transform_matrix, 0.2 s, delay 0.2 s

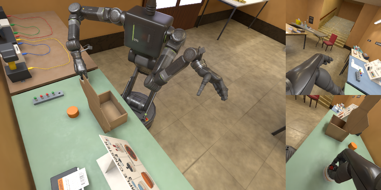R 343 -294 860, -8 7 -99, 66 75 0, 7, tips 15 32 124, 15 63 125, 7 44 63, -10 42 56, -22 41 51. L 389 498 1185, 81 27 -51, 25 -96 -12, 96, tips 15 12 123, 21 -106 124, 4 -106 125, -13 -107 122, -28 -104 102. Base. Camera 943 334 1648, -63 -18 -76, -42 90 14
right matrix: -0.744 0.664 -0.078 0.343 0.661 0.748 0.068 -0.294 0.104 -0.001 -0.995 0.860; gripper: 0.007; thumb: 0.015 0.032 0.124; index: 0.015 0.063 0.125; middle: 0.007 0.044 0.063; ring: -0.010 0.042 0.056; little: -0.022 0.041 0.051
left matrix: 0.526 0.246 0.815 0.389 0.031 -0.962 0.270 0.498 0.850 -0.117 -0.513 1.185; gripper: 0.096; thumb: 0.015 0.012 0.123; index: 0.021 -0.106 0.124; middle: 0.004 -0.106 0.125; ring: -0.013 -0.107 0.122; little: -0.028 -0.104 0.102
base: 0.000 0.000 0.000

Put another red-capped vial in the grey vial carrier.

right matrix: -0.744 0.664 -0.078 0.345 0.661 0.748 0.068 -0.295 0.104 -0.001 -0.995 0.874; thumb: 0.015 0.031 0.124; index: 0.016 0.064 0.125; middle: 0.007 0.044 0.065; ring: -0.010 0.042 0.057; little: -0.021 0.041 0.051
left matrix: 0.525 0.246 0.815 0.390 0.031 -0.962 0.270 0.498 0.851 -0.117 -0.513 1.185
